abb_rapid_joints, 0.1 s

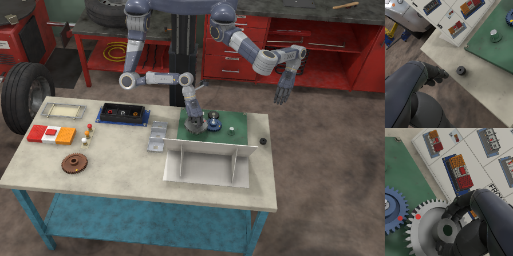R joints 3 32 -84 96 2 -76 55, 347 128 100, 0 -1 -100, 86 51 0, 31, tips 15 23 124, 24 70 125, 6 69 125, -10 42 56, -22 42 51. L joints 46 86 105 88 -71 -109 -155, 183 551 203, 0 0 -100, -94 34 0, 96, tips 15 12 123, 21 -106 124, 4 -106 125, -13 -107 122, -28 -104 102. Torso joints 684. Base. Camera 1616 188 1416, -68 -4 -73, -10 99 4
T_ROB_R: MoveAbsJ [3.2,31.9,-83.6,95.7,1.8,-76.3,55.1], vmax, fine, tool0;
T_ROB_R: g_MoveTo 31.1;
T_ROB_R: Set_thumb [15.1,23.3,124.2];
T_ROB_R: Set_index [24.2,69.6,125.1];
T_ROB_R: Set_middle [6.4,69.3,125.2];
T_ROB_R: Set_ring [-9.9,42.3,56.0];
T_ROB_R: Set_little [-21.7,41.5,50.9];
T_ROB_L: MoveAbsJ [46.3,85.7,104.8,88.5,-70.7,-109.0,-155.2], vmax, fine, tool0;
T_ROB_L: g_MoveTo 96.0;
T_ROB_L: Set_thumb [15.1,12.0,123.1];
T_ROB_L: Set_index [21.1,-105.7,124.2];
T_ROB_L: Set_middle [4.0,-106.2,125.3];
T_ROB_L: Set_ring [-12.5,-106.9,121.5];
T_ROB_L: Set_little [-28.1,-104.4,102.2];
Set_torso [684.1];
Set_base [0.0,0.0,0.0];

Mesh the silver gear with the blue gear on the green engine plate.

T_ROB_R: MoveAbsJ [3.5,31.3,-83.8,94.8,1.6,-75.0,55.2], vmax, fine, tool0;
T_ROB_R: g_MoveTo 16.3;
T_ROB_R: Set_thumb [18.2,55.3,113.1];
T_ROB_R: Set_index [21.7,53.1,120.1];
T_ROB_R: Set_middle [5.9,53.6,119.1];
T_ROB_R: Set_ring [-10.0,42.1,56.1];
T_ROB_R: Set_little [-20.9,40.7,51.6];
Set_base [-0.1,0.0,0.0];
